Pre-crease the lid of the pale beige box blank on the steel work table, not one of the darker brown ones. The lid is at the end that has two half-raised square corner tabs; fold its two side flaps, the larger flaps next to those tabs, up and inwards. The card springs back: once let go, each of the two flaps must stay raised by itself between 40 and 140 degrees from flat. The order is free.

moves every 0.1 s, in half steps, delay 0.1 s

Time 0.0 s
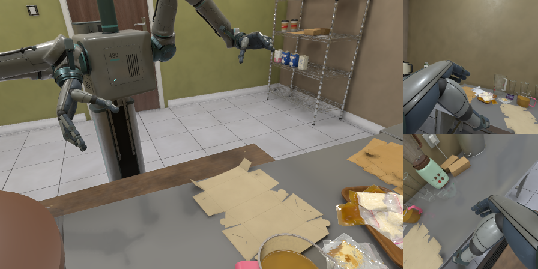C527 R434567385579558480448545427093t515490622i521603619m504605623r487605619l472601598e325542420 L545546488491547412422551535093t515510622i521397619m504395623r487394619l472398598e474485508

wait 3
R509500498497496502500t500510500i500491503m500489500r500489500l500493504 L500504490500502497500t500489500i500510503m500511500r500511500l500507504
R518500497491490504500t500512500i500489503m500488500r500488500l500492504 L500506477502504496500t500488500i500511503m500512500r500512500l500508504
R529502495483484508500t500511500i500489503m500488500r500489500l501491504 L502512463504504492500t500489500i500511503m500512500r500511500l500509504
R538504494480480510500t500511500i500489502m500489500r500490499l501491504 L502514450504506489500t500489500i500511502m500511500r500510499l501509504
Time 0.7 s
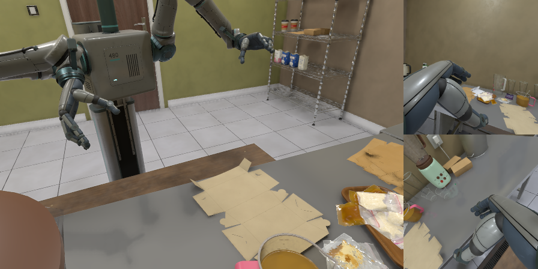C527 R437567385579559481451540422081t515500622i521595622m504595623r488595620l472595602e327541419 L545546484491548413424553537080t515500622i521405622m504405623r488405620l472405602e474486505

R544504492477478510500t500512500i500490501m500488500r500489500 L502518443505508486500t500488500i500510501m500512500r500511500
R547504489476476511500t500510500i500488501m500488500r500489500l500494502 L502520440505508486500t500490500i500513501m500512500r500511500l500506502
R548506491474474512500t500507500i500488500m500488500r500488500l500491503 L502522440505506486500t500493500i500511500m500512500r500512500l500509503e503508490
R547508492474474512500t500505500i500490500m500488500r500488500l500490502 L502522440505506486500t500495500i500510500m500512500r500512500l500510502e505504496
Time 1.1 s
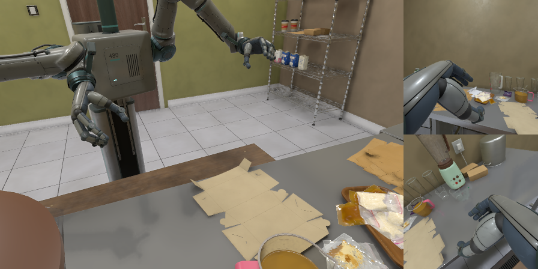C527 R446568383576563484463522409055t515512622i521582623m504581623r488583620l472586605e334539414 L546551472491553415431558543054t515488622i521419623m504419623r488417620l472413605e474489501

R545510493476476511500t500505500i500492500m500495500r500489500l500492502 L502522443505508486500t500495500i500507500m500505500r500511500l500508502e508506497
R547510492476476511500t500506500i500494500m500494500r500495500l500491501 L502526443507508487500t500494500i500506500m500506500r500505500l500509501e512504503
R547512492474476512500t500507500r500497500 L502526440506508488500t500493500r500503500e512506496
R547512492474476512500t500508500 L502526440505508486500t500492500e509514486
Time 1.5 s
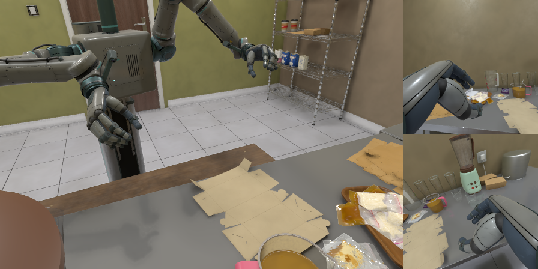C527 R457570381573567486480501402039t515518622i521572623m504572623r488571620l472575607e341537410 L546556459492557418440563550038t515482622i521428623m504428623r488428620l472425607e477490501

R547514492476476511500t500505498i500495499m500497499 L501530442505506486500t500495498i500505499m500503499e516512495
R548516491476474511500t500504500i500499500m500500499 L502530440505506486500t500497500i500501500m500500499e519512498
R547518492474474509500 L503530442505508486500t500499500m500499500e516518485
R545518493476476511500i500502500m500501500 L501534442506508485500i500498500m500499500
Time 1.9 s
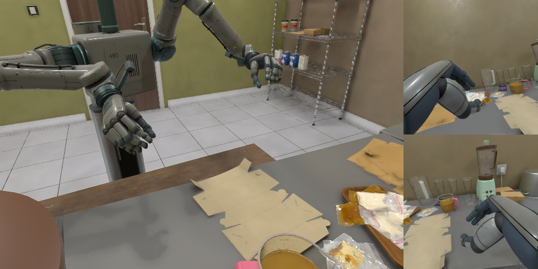C527 R467574379570571487500481402029t515525622i521568623m504569622r488570620l472572608e348537407 L547562447493561421450567555029t515476622i521431623m504431622r488429620l472428607e481494498

R547520492476476511500 L499534440506508485500
R547520492474474512500 L499536440505508486500
R547524492474474512500 L501536442505508486500
R547524492476476511500 L501538442506506488500e516528485
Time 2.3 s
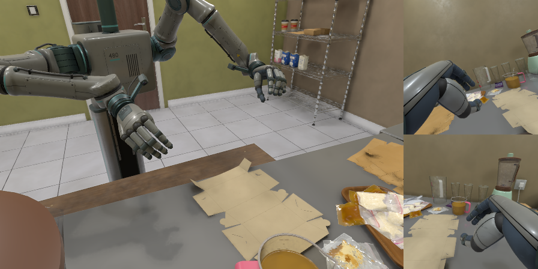C527 R477578377565574486521464409030t515525622i521570623m504570622r488570620l472572608e355537405 L548570434495565424461569561030t515475622i521430623m504430622r488429620l472428607e483501492

R547524492476476511500 L501540439506506488500e525526493
R547526492476476511500 L502540440505508486500e522532489
R548528494476476511500 L501542442505508486500
R547530492476476511500 L501544442505508486500
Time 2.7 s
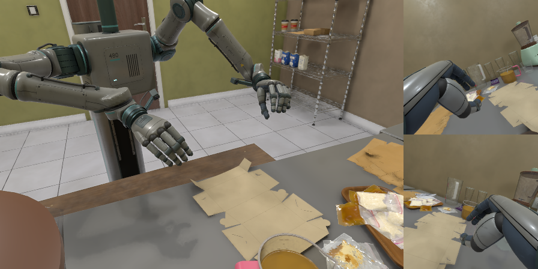C527 R487584376562577484540451423030t515525622i521570623m504570622r488570620l472572608e364538403 L548579421497568427472569566030t515475622i521430623m504430622r488429620l472428607e487508489

R547530492476474511500 L501544442506506485500
R547530492474474512500 L499546443506506485500
R547534492474476512500 L498548441505508486500
R545534493474476509500 L501548442505508486500
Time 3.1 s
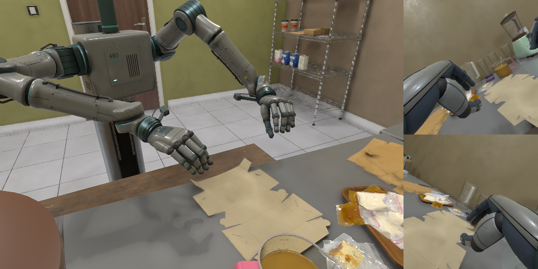C527 R497591374558579480559443442030t515525622i521570623m504570622r488570620l472572608e374540402 L549589408501572430483569571030t515475622i521430623m504430622r488429620l472428607e489519484

R544534494477476510500 L500546444505506486500
R541530494479480509500 L498542448504506489500
R529522495485486507500 L499530463502504493500
R519516498489490506500 L500520477501502494500
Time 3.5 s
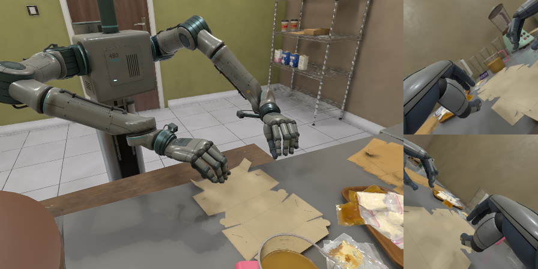C527 R506598372555580476571440463030t515525622i521570623m504570622r488570620l472572608e382545403 L549599397503574433493567574030t515475622i521430623m504430622r488429620l472428607e491530482

R509506498494494502500 L500510490
hold
hold
hold
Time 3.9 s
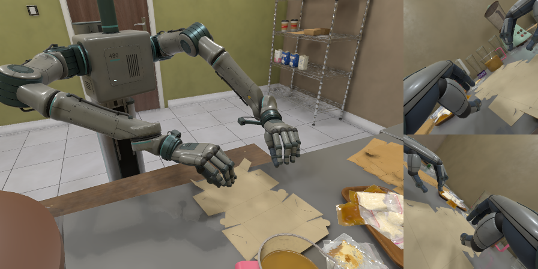C527 R508599372555580476573440468030t515525622i521570623m504570622r488570620l472572608e384546403 L549600395504574433494567574030t515475622i521430623m504430622r488429620l472428607e492532481

R502524499 L506516495
R506546498e510546503 L508532491
R508552497 L503536490
R505542496 L495532494
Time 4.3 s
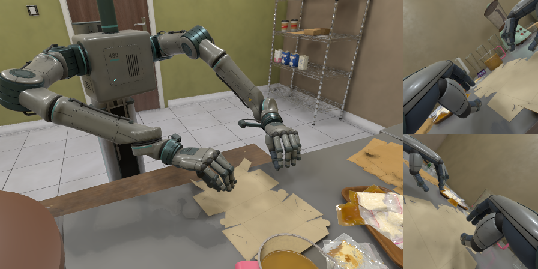C527 R509605372555580476573440468030t515525622i521570623m504570622r488570620l472572608e385552403 L550605393504574433494567574030t515475622i521430623m504430622r488429620l472428607e494537482

R502530499 L493524498
R500520500 L494516499
R500514500t500498500 L499510498
Rt500495500
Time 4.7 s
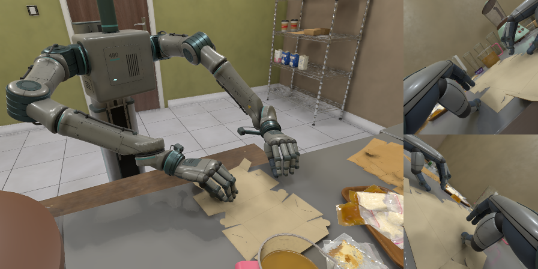C527 R509610371555580475573440468026t515529621i521570623m504570622r488570620l472572608e386556404 L549609393505574433495567574028t515473622i521430623m504430622r488429620l472428607e494540481

hold
Rt499492501 Lt500504501
Rt499491502
L499504498t499505501
R500508500t499490503 L496504498
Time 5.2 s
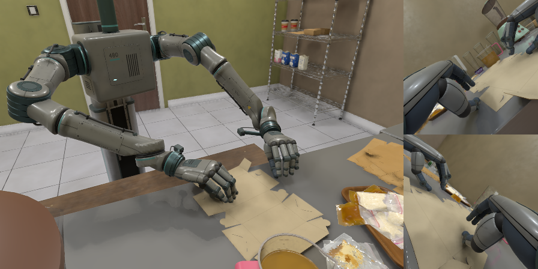C527 R509611371555580475573440468026t515529620i521570623m504570622r488570620l472572608e386556404 L549609393505574433494567574027t515472621i521430623m504430622r488429620l472428607e494540481

R500510500t499489503 L491504494t499506501
R500512500t499488503 L487504493
Rt499487503 L487504493t501507501
Rt499486503 L490496493t502507502
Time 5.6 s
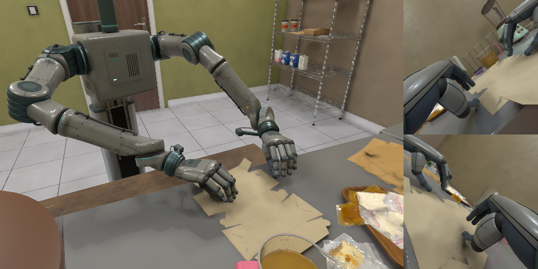C527 R509611371555580475573439468026t515529621i521570623m504570622r488570620l472572608e386557404 L547609392505574433494567574028t511474621i521430623m504430622r488429620l472428607e493539481

L491486492t504507502
Rt500485503 L490476490t506504501
Rt500484503 L487472490
L483472488t506496500
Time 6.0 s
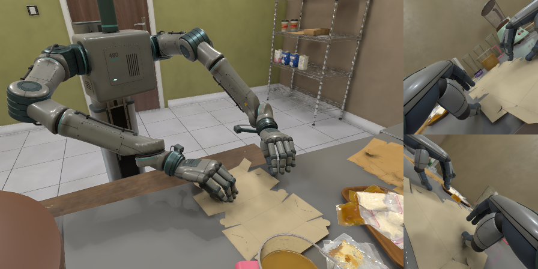C527 R509610371555580475573439468027t515529621i521570623m504570622r488570620l472572608e386556404 L546604391505574433495567574036t511481622i521430623m504430622r488429620l472428607e491534480

Rt500483503 L478478484t507495500
Rt500482503 L470486480t508494500e494476502
L465496477t509493500e495480504
Rt500482503 L462508476501500502500t510496500e496488501
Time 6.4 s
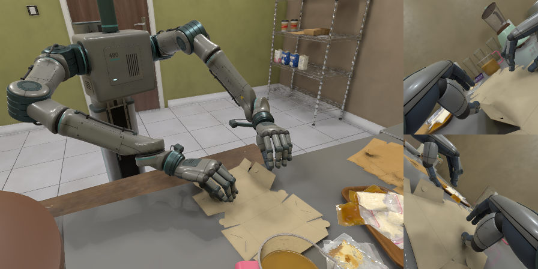C527 R509610371555579475573439468028t515528621i521570623m504570622r488570620l472572608e386556404 L540599388505574433495567574029t516474622i521430623m504430622r488429620l472428607e489529480

R500516500t500481503 L463512478t505499500e500490503
L467514487t498501500
Rt499480503 L472522493t496501500
L479530496t495502500
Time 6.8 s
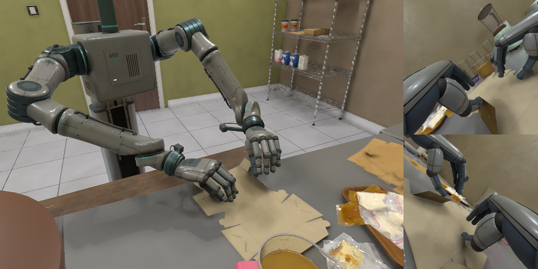C527 R509610371556579475573439468028t515527622i521570623m504570622r488570620l472572608e386556404 L533603385505574433494567574028t518474622i521430623m504430622r488429620l472428607e488528480

Rt500480502 L489534498
R497506500t500479502 L496532501
R494492499 L500530500
R480482493t500480502 L502518499
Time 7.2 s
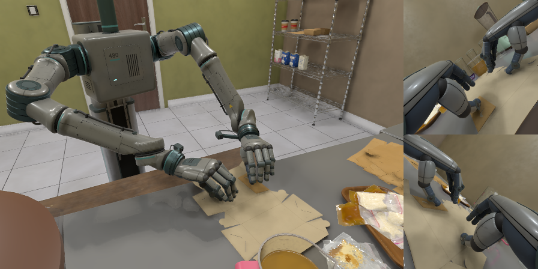C527 R509609371555580475573440468034t516521623i521570623m504570622r488570620l472572608e385555404 L531609385505574433494567574026t515472621i521430623m504430622r488429620l472428607e488532479

R459478483t499485501 L500512500t499504501
R445482474t499494500 Lt499507501
R440484471t499508499 Lt499508502
R451504475t500516498 Lt499509502
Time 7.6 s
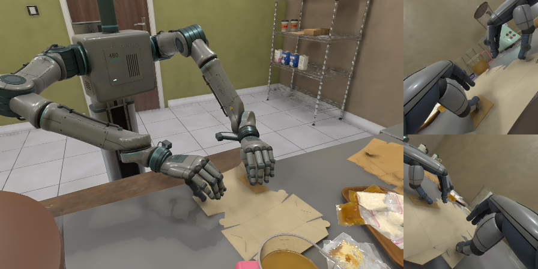C527 R498605367555580475573440468046t515509624i521570623m504570622r488570620l472572608e375551402 L531609385505574433494567574025t515470620i521430623m504430622r488429620l472428607e488532479

R468530481t500515498 Lt499510502
R484542489t501510498 Lt499511503
R494532495t500505499 Lt499512503
R499518498 Lt499513503
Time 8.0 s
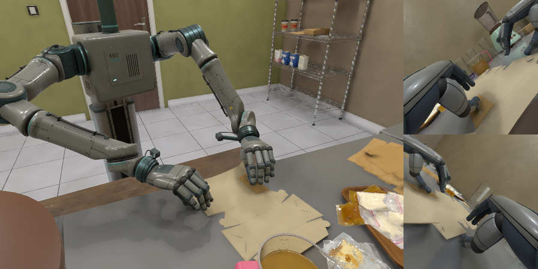C527 R493610364555580476573440468029t515527621i521570623m504570622r488570620l472572608e371557403 L531609385505574433494567574025t515471621i521430623m504430622r488429620l472428607e488532479

Lt499514503
hold
Rt499495502 Lt499515502
Rt499494502 Lt499515502
R510506503 Lt500516502
R516508508t499493502 Lt500516503
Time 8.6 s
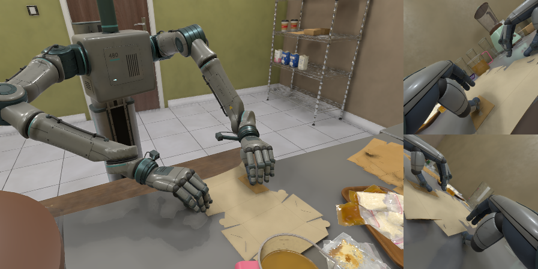C527 R493611364555580476573440468027t515528621i521570623m504570622r488570620l472572608e371557403 L531609385505574433495567574027t515472621i521430623m504430622r488429620l472428607e488532479

R518508511t499492502 Lt500517503
R517506509t501491502e513504500
R515498506e506500501 Lt500518502
R512488506t503492502 Lt500518502
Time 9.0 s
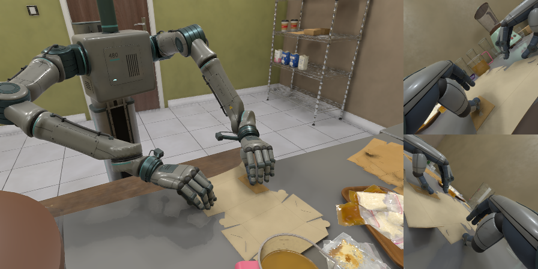C527 R496610366555580475573440468030t512526622i521570623m504570622r488570620l472572608e373556403 L531608385505574433495567574027t515472622i521430623m504430622r488429620l472428607e488532479

R513478507t505493502 Lt500519502
R514474509
R520474513t506500500
R525476516t507503500 Lt500519502
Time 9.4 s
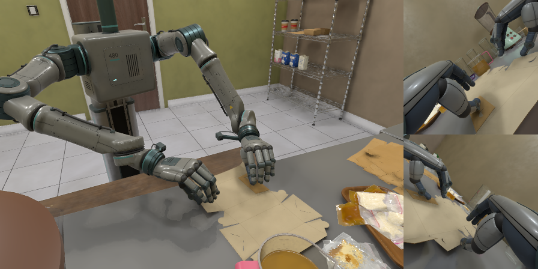C527 R498605367555580475573440468038t510517623i521570623m504570622r488570620l472572608e375552402 L531608385505574433495567574028t515474621i521430623m504430622r488429620l472428607e488532479

R532484519t509505499
R537494522t511507499
R541506524t513509499
R547516525t515509499
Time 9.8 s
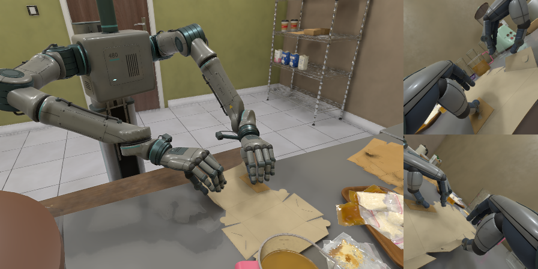C527 R504600371555580475573440468031t514525621i521570623m504570622r488570620l472572608e380547402 L531608385505574433495567574030t512476621i521430623m504430622r488429620l472428607e488532479

R541524517t510503500 Lt504517502
R527516512t500501500 Lt504517503
R516512508t494499500
L497518500t504516502
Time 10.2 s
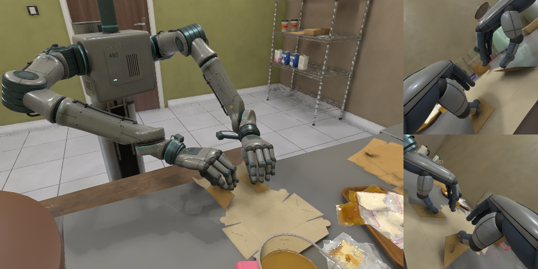C527 R510604375555580475573440468029t520527621i521570623m504570622r488570620l472572608e386550403 L531608385505574433495567574030t513476622i521430623m504430622r488429620l472428607e488532479

R503504498t495498500 Lt505515502
R500504497
Lt505515502
hold
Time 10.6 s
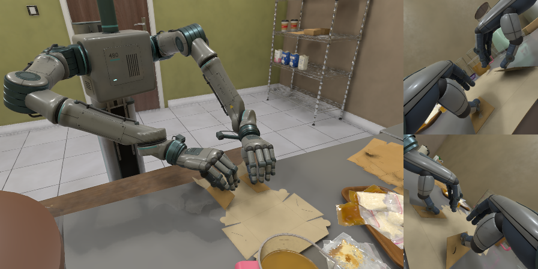C527 R510605374555580475573440468030t515525621i521570623m504570622r488570620l472572608e386550403 L532608386505574433495567574029t514474621i521430623m504430622r488429620l472428607e488532479

Lt506516502
R502506496 L495516496
hold
hold
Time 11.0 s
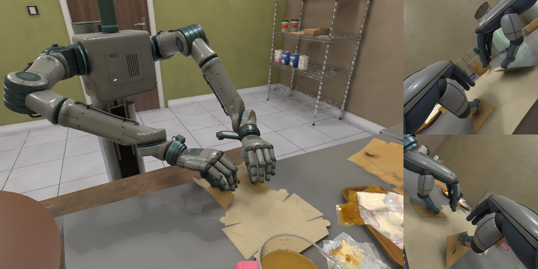C527 R510605374555580475573440468030t515525621i521570623m504570622r488570620l472572608e386551403 L532608386505574433495567574029t514475621i521430623m504430622r488429620l472428607e488532479

Lt506515502
hold
R499496496
R492476493 Lt506515503
R484458489t500490500i500510500m500510500r500510500l501507499 L496504495
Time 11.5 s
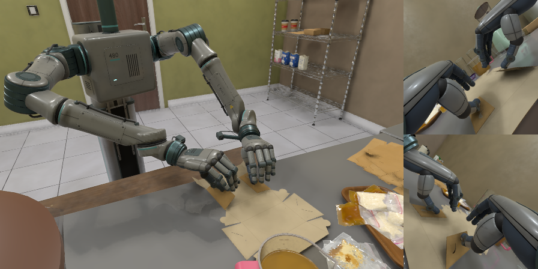C527 R510604374555580475573440468030t515525621i521570623m504570622r488570620l472572608e385549403 L532608385505574433495567574029t515474621i521430623m504430622r488429620l472428607e488532479

R474448489t500478501i500522500m500521501r500518500l500516497 L500468493e508472511
R468446494t500468501i500531497m500531501r500530500l499524493 L501432492t505513502e509446521
R461450502t500474500i500524496m500526500r500527499l499521493 L506410498t500501500
R454454510l500514494 L507410510t496501498i500489500m500489500r500489500l501493499
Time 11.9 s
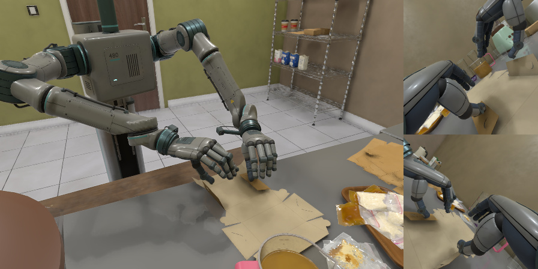C527 R504593372555580475573440468080t515500623i521595622m504595624r487594621l472591603e378539402 L532599384505574433494567574043t520488624i521430623m504430622r488429620l472428607e489523482

R451460515t500494499r500507499l500507496 L512428526t495510498i500480500m500482501r500481501l501486497
R451466515e445476504 L520448545t496522499i500471497m500473501r500469500l499475493
R455470517 L526458563t498522499i500476496m500477500r500477500l500481494
R461476518 L526464571t499514499m500482499
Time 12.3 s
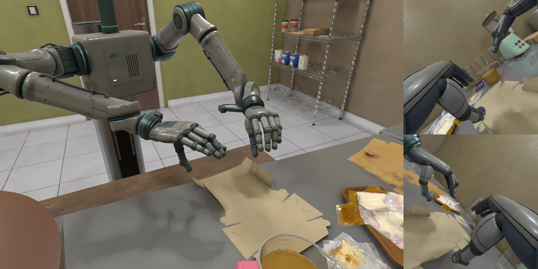C527 R494584375555580475573440467093t515490622i521603619m504605623r487606619l472601599e366533403 L535584391505574433494567574078t515501623i521406622m504408624r488405621l473409603e488510488

R468484514 L520476563l499493496
R480490507 L516486543r500497499
L507496520
R499500498 L504498505502500499500
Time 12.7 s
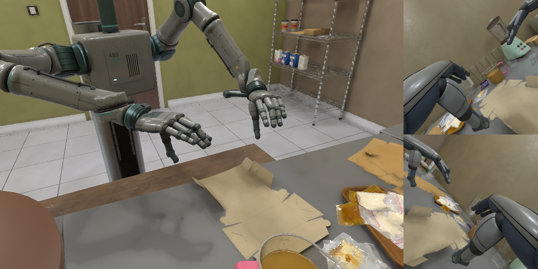C527 R488581378555580476573440467093t515490622i521603619m504605623r487605619l472601598e361531404 L538579403505574433494567574093t515510622i521397619m504395623r487396620l472399599e489505493

Lr500499500
L500500500
hold
hold
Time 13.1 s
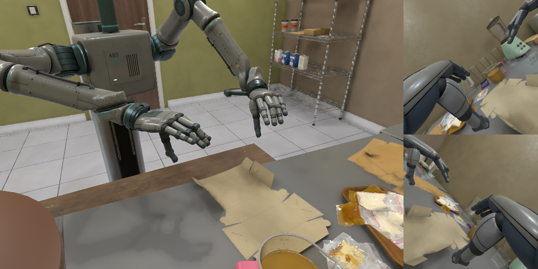C527 R488581378555580476573440467093t515490622i521603619m504605623r487605619l472601598e361531404 L538579403505575434495567574093t515510622i521397619m504395623r487394619l472399598e488505493

R500500500 L502502499
R498498501
hold
hold
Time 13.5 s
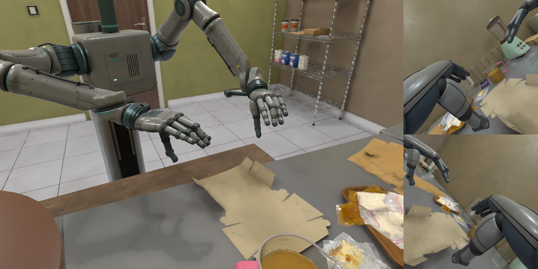C527 R488581378555580476573440467093t515490622i521603619m504605623r487605619l472601598e361531404 L539580403505575434495567574093t515510622i521397619m504395623r487395619l472399598e489505493

hold
hold
hold
hold
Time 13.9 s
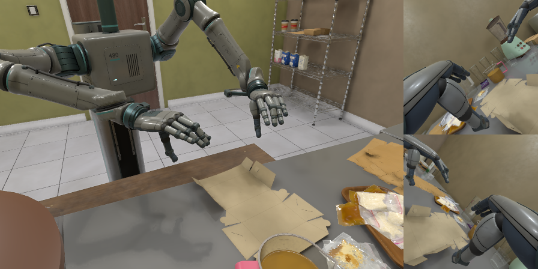C527 R488581378555580476573440467093t515490622i521603619m504605623r487605619l472601598e361531404 L539580403505575434495567574093t515510622i521397619m504395623r487395619l472399598e489505493

hold
hold
hold
hold
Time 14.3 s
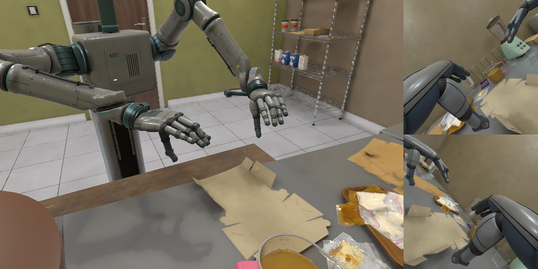C527 R488581378555580476573440467093t515490622i521603619m504605623r487605619l472601598e361531404 L539580403505575434495567574093t515510622i521397619m504395623r487395619l472399598e489505493

hold
hold
hold
hold
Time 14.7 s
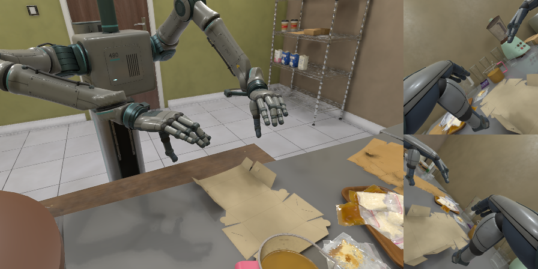C527 R488581378555580476573440467093t515490622i521603619m504605623r487605619l472601598e361531404 L539580403505575434495567574093t515510622i521397619m504395623r487395619l472399598e489505493

hold
hold
hold
hold
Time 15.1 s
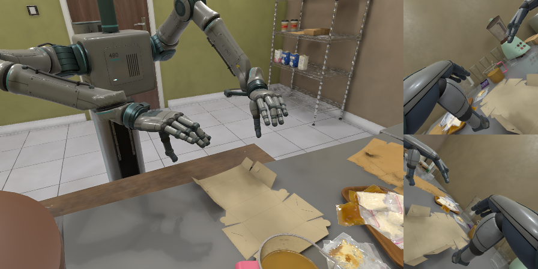C527 R488581378555580476573440467093t515490622i521603619m504605623r487605619l472601598e361531404 L539580403505575434495567574093t515510622i521397619m504395623r487395619l472399598e489505493

hold
hold
hold
hold
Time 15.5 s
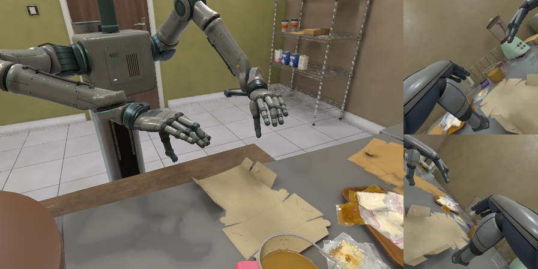C527 R488581378555580476573440467093t515490622i521603619m504605623r487605619l472601598e361531404 L538580403505575434495567574093t515510622i521397619m504395623r487395619l472399598e489505493

hold
hold
hold
hold
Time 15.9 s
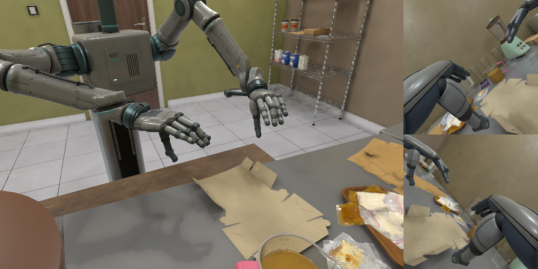C527 R488581378555580476573440467093t515490622i521603619m504605623r487605619l472601598e361531404 L539580403505575434495567574093t515510622i521397619m504395623r487395619l472399598e489505493

hold
hold
hold
hold
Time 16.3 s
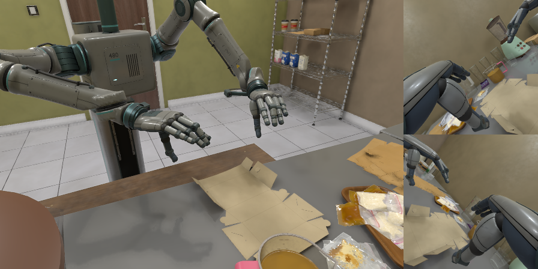C527 R488581378555580476573440467093t515490622i521603619m504605623r487605619l472601598e361531404 L539580403505575434495567574093t515510622i521397619m504395623r487395619l472399598e489505493

hold
hold
hold
hold
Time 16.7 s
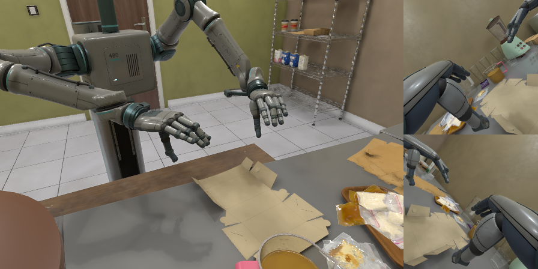C527 R488581378555580476573440467093t515490622i521603619m504605623r487605619l472601598e361531404 L538580403505575434495567574093t515510622i521397619m504395623r487395619l472399598e489505493

hold
hold
hold
hold
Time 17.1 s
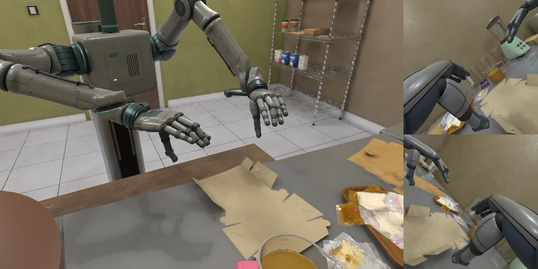C527 R488581378555580476573440467093t515490622i521603619m504605623r487605619l472601598e361531404 L539580403505575434495567574093t515510622i521397619m504395623r487395619l472399598e489505493

done
